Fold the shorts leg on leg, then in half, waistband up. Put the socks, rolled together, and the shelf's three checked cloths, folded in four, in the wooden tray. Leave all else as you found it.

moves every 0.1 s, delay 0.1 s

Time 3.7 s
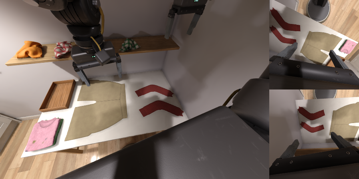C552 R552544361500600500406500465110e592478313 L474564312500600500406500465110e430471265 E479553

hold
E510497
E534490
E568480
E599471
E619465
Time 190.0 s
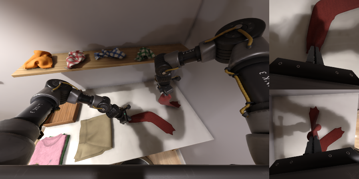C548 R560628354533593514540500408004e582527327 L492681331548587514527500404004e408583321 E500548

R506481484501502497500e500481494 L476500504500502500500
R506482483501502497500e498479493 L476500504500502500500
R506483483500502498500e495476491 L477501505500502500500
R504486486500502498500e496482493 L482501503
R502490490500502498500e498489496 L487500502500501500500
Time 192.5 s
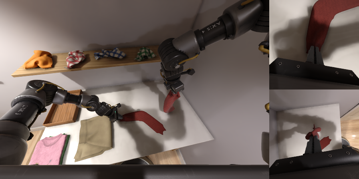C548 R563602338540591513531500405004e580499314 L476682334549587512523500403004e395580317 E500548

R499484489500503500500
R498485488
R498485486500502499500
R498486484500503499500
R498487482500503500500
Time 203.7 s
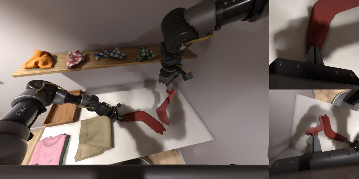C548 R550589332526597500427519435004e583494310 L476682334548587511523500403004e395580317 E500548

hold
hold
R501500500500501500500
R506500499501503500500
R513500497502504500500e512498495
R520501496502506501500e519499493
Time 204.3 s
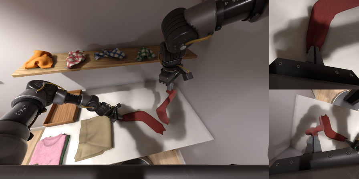C548 R551589332526597500425520436004e584494310 L476682334549587511523500403004e395580317 E500548

R523503495502508502500e524501493
R523504495503509502500
R520505495503509501500
R517506496503509501500
R514506496503509501500
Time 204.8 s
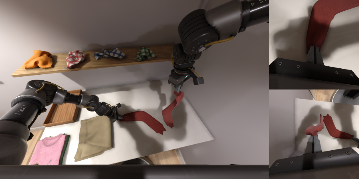C548 R562591330523597502417521448004e596494306 L476681334548587512523500403004e395580317 E500548

R511507497503508501500
R509508497502508501500
R507509498503509502500
R504509498503508502500
R501510499502506501500
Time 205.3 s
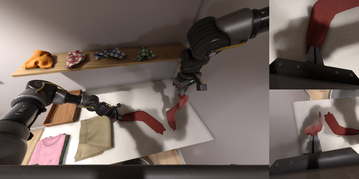C548 R568596328521598503409521465004e604499306 L476682334548587511523500403004e395580317 E500548

R498511499501504500500
R495514499501503500500
R493515499
R492516499500502500500
R491516498
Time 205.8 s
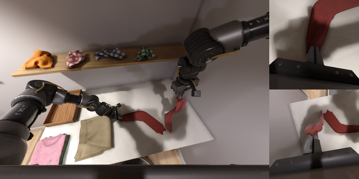C548 R567602328521598504407521471004e603502309 L476682334548587512523500403004e395580317 E500548

R490515498
R490513498500499501500e489505508
R489512499500498501500e488504507
R489511499500498500500e487506508
R488511500e487509509
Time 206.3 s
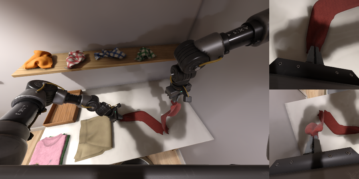C548 R561610327520598504407520470004e596507315 L476682334548587512523500403004e395580317 E500548

R487511500500499500500
R487512500500498500500
R487511500500498500500
R487511501500498500500
R487511501499498500500
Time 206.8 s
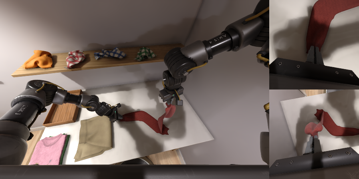C548 R554616327521598504408521467004e587513320 L476681334548587512523500403004e395579317 E500548

R487510501499496500500
R487511501499494500500
R487511501499493500500
R488511502499493500500
R488510503499492500500
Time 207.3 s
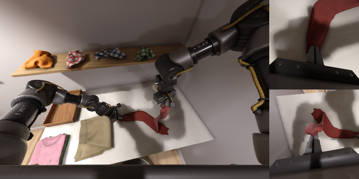C548 R548622328521598504411521459004e581517323 L476681334548587512523500403004e395580317 E500548

R488510503498492500500
R487510503498492500500
R487510504499493500500
R490508503499494500500
R494505502499496500500e490501501
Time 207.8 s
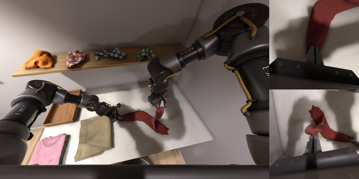C548 R540628330520598504419519445004e573522326 L476681334548587512523500403004e395580317 E500548

R497502501500498500500e493499500
hold
hold
hold
hold
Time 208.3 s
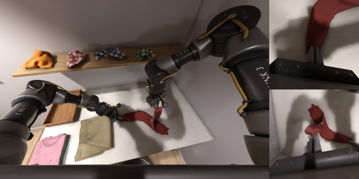C548 R539629330520598504420519443004e572522326 L476682334548587511523500403004e395580317 E500548

R500500500
hold
R500500500500499500500
R498502501499498500500
R496505503499496501500
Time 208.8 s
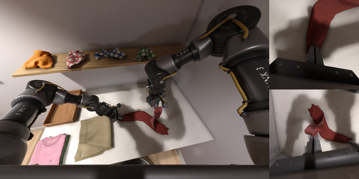C548 R539629331520598504421519442004e572522326 L476682334548587512523500403004e395580317 E500548

R493508505499494501500 L500500500500501499500
R490511507499492502500
R489513507498492502500 L500500500500500499500
R489513507498491502500
R489512506499491502500 L500500500500500499500
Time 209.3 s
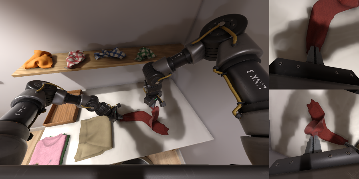C548 R534636334517599503429514431004e569528328 L476682334550586511522500402004e395580317 E500548

R489512506499491503500
R489511506498491503500 L500500499500500499500
R489511506498491502500
R490511505499492502500 L501500500501500499500
R489512504499491502500
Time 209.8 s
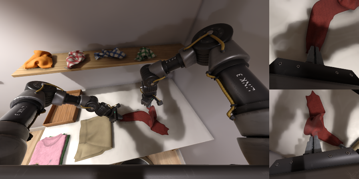C548 R528642337512599503441509420004e566533329 L476682334551585512522500402004e394581316 E500548

R490512503498491502500 L500500500500500499500
R490511503498491502500
R489511502499491503500e495507501 L500500500500500499500
R489510502499492504500e497507501
R490510502499492504500e499507501 L500499499500500499500
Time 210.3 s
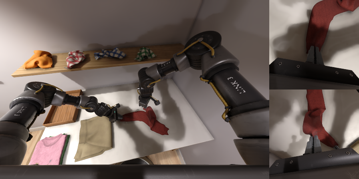C548 R523648339508600501453505412004e563537330 L476682334552584512522500402004e393581316 E500548

R491510502500492504500e500507501 L500499500500500498500
R490510502500492505500e501509501 L500500500
R490509502500492505500e505512502
R490509502500492505500e507515502 L500500499501500499500
R491510501500492504500e504515501
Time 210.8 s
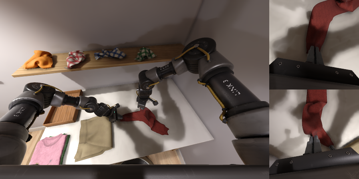C548 R517654340499600501468501405004e564544331 L476682334554583512522500402004e392582315 E500548

R490510501500492504500e503513501 L500500499500500499500
R489509501499491504500
R490509501499491505500 L500500501500500499500
R490510499500492505500
R490509500500492505500 L500500500500500499500
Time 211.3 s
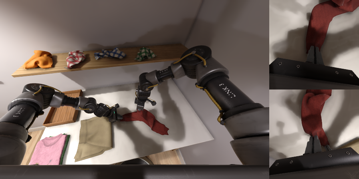C548 R511659340491600499483498402004e565550331 L476682334556582512522500402004e392582314 E500548

R490510499500492504500
R489510499500492504500 L500500500500501499500
R488510498499492504500
R488510498499492505500 L500500500501500499500
R488511497500493507500
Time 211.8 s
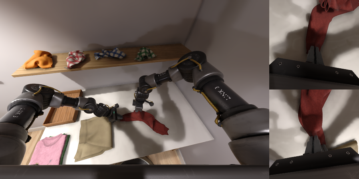C548 R505664340483598496498496400004e563556331 L476682334557581513521500402004e391583314 E500548

R488511497501495508500 L500499499500500499500
R487511497500495508500e507520499 L500499499500500499500
R486510498500495508500e508520498 L500500500500500499500
R486511497501495508500e505519498 L500500500500500499500
R485512497501495508500 L500500500500500499500
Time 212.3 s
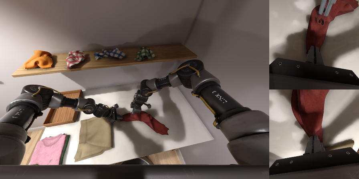C548 R499670339471596495507496400004e566563331 L476682334558580513522500402004e390583313 E500548

R484512496500495508500 L500500500500500499500
R484511496500495508500 L500500500500500499500
R484511496500495508500 L500500500500500499500
R487510497500496506500
R490507498501497505500 L500500500501500499500
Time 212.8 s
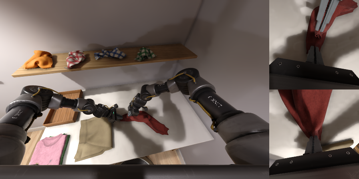C548 R490677337458590491517499402004e566574329 L476682334560579513522500402004e390584312 E500548

R494504498
L500500499
hold
R501500500
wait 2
R500502500
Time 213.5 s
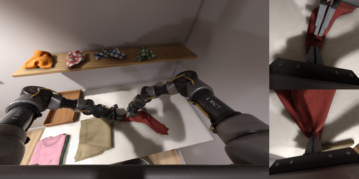C548 R488678336456589491519500402004e566576328 L476682334560579514522500402004e389584312 E500548

R499505500500500499500
R499507500500500498500
R499507500
R498506500501500499500
R498505500501500499511
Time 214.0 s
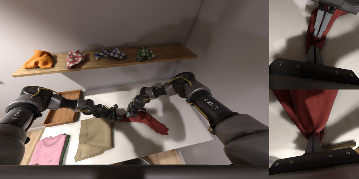C548 R488681336457590492518499402004e564577328 L476682334560579514522500402004e389584312 E500548

R499503500500500499500
hold
hold
R500500500500500500516
hold
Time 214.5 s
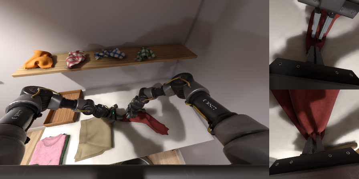C548 R487682336458591492518499402029e562578327 L476682334560579514522500402004e389584312 E500548

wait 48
R500500500500500500510
R499500500
hold
hold
R500498500
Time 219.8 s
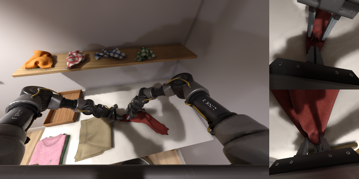C548 R487682336458591492518499402041e562579327 L476682334560579514522500402004e389584312 E500548

R503491500
R506482501
R511474503e514476506
R514470503
R517471505500499499500
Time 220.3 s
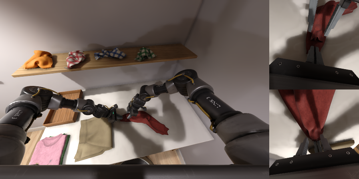C548 R490674337458591492518500402041e568570330 L476682334560579514522500402004e389584312 E500548

R518475506
R521478510501499498500
R523480513501498498500
R523480516501498498500
R526481519501498497500
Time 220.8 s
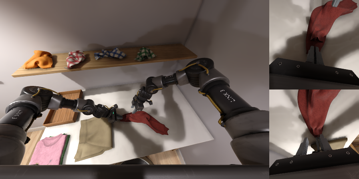C548 R501661343461592493520501402041e577558331 L476682334560579514522500402004e389584312 E500548

R527483520501498497500e511478501
R528485522501498497500
R529486523501498497500
R531488523501498497500e516493498
R531491521501498497500e516497498
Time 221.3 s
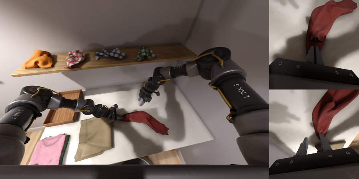C548 R517652354466594493524502403041e584549330 L476682334560579514522500402004e389584312 E500548

R531494519501498497500e512495498
R532496517502497497500e510495497
R531498515502497497500e512499497
R533500513502497496500e512500497
R533500512502496495500e510499498
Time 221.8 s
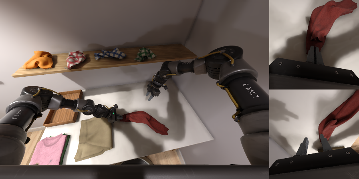C548 R532650363471595494528503404041e590548329 L476682334560579514522500402004e389584312 E500548

R534499513502495495500e509500498
R534500512502495496500e509501497
R536501511502496496500e509502496
R536500511502496495500e509502497
R537500511502496495500e510501498
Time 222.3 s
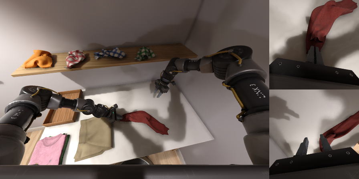C548 R552648370480598496537504407041e596547327 L476681334560579514522500402004e389583312 E500548

R535500510502496495500e509503498
R529501507501496496500e507504499
R520500505501497497500e504503498
R510499503
hold
